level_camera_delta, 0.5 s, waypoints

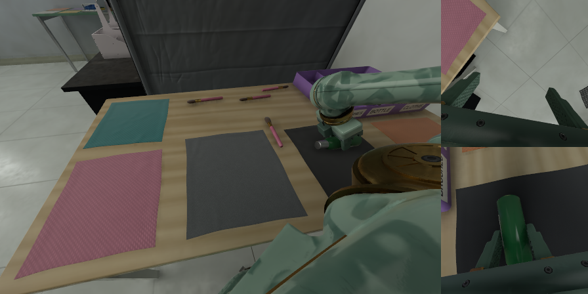R 378 343 327, 58 82 4, 17 -8 -98, 40. L -540 158 11, 0 100 0, -76 0 -65, 110. Base. Head -40 49. Camera 370, 0 75 66, 100 0 0

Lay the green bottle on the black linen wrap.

R500500500499500501510 L500500501 B500500500
